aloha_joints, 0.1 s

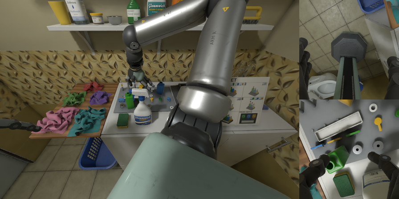R joints 1 133 -4 124 -62 16 -65, 423 -497 1037, 18 -23 -95, -95 -28 -12, 64, tips 0 -42 145, 23 99 132, 0 39 147, -23 101 130. L joints 143 10 -117 96 -69 50 -98, 485 29 1132, 0 0 -100, 0 -100 0, 126, tips 0 76 145, 23 -74 147, 0 -74 147, -23 -74 147. Torso joints 673. Base. Head -61 42. Camera 95 -75 1405, 36 -64 -68, -87 -49 0
[2.495, 0.175, -2.045, 1.670, -1.208, 0.873, -1.708, 1.00, 0.000, 0.076, 0.145, 0.023, -0.074, 0.147, 0.000, -0.074, 0.147, -0.023, -0.074, 0.147, 0.013, 2.320, -0.064, 2.158, -1.078, 0.275, -1.134, 0.51, 0.000, -0.042, 0.145, 0.023, 0.099, 0.132, 0.000, 0.039, 0.147, -0.023, 0.101, 0.130, 0.673, 0.000, 0.000, 0.000, -1.056, 0.741]

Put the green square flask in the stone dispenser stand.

[2.495, 0.175, -2.045, 1.669, -1.208, 0.874, -1.708, 1.00, 0.000, 0.076, 0.145, 0.023, -0.074, 0.147, 0.000, -0.074, 0.147, -0.023, -0.074, 0.147, -0.072, 2.316, 0.046, 2.153, -1.106, 0.254, -1.230, 0.51, 0.000, -0.042, 0.145, 0.023, 0.103, 0.128, 0.000, 0.040, 0.147, -0.023, 0.103, 0.129, 0.672, 0.000, 0.000, 0.000, -1.056, 0.741]
